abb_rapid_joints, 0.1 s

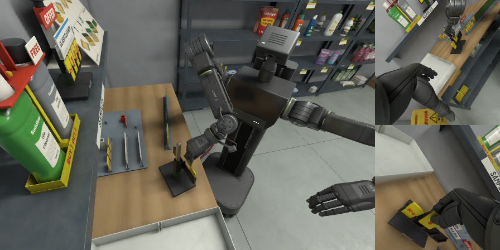R joints 138 7 -133 108 90 -73 112, 509 -74 1016, 4 -21 -98, 89 -43 13, 0, tips 12 31 104, 20 42 105, 4 43 105, -9 36 47, -18 35 43. L joints 138 68 -114 88 128 -81 -36, 482 341 1147, 1 0 -100, -55 84 0, 81, tips 13 10 103, 18 -89 104, 3 -90 105, -11 -90 102, -24 -88 86. Torso joints 660. Base. Camera 885 118 1609, -61 -37 -70, -58 81 7
T_ROB_R: MoveAbsJ [138.3,6.6,-132.6,108.4,90.2,-72.8,111.8], vmax, fine, tool0;
T_ROB_R: g_MoveTo 0.0;
T_ROB_R: Set_thumb [12.3,30.6,104.0];
T_ROB_R: Set_index [19.9,42.2,105.4];
T_ROB_R: Set_middle [4.5,43.5,104.8];
T_ROB_R: Set_ring [-8.6,35.9,46.7];
T_ROB_R: Set_little [-18.4,34.8,42.5];
T_ROB_L: MoveAbsJ [137.7,68.4,-114.5,87.7,127.9,-80.8,-36.2], vmax, fine, tool0;
T_ROB_L: g_MoveTo 80.6;
T_ROB_L: Set_thumb [12.7,10.4,103.3];
T_ROB_L: Set_index [17.7,-89.0,104.2];
T_ROB_L: Set_middle [3.3,-89.5,105.2];
T_ROB_L: Set_ring [-10.5,-90.1,102.1];
T_ROB_L: Set_little [-23.6,-87.9,85.7];
Set_torso [660.5];
Set_base [0.0,0.0,0.0];

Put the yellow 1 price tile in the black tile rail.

T_ROB_R: MoveAbsJ [137.7,5.7,-132.9,106.4,91.4,-74.1,110.8], vmax, fine, tool0;
T_ROB_R: Set_thumb [13.5,42.5,100.1];
T_ROB_R: Set_index [18.4,36.3,103.0];
T_ROB_R: Set_middle [4.5,39.7,102.9];
T_ROB_R: Set_ring [-8.9,35.5,46.5];
T_ROB_R: Set_little [-18.1,34.7,42.4];
Set_base [0.1,0.0,0.0];
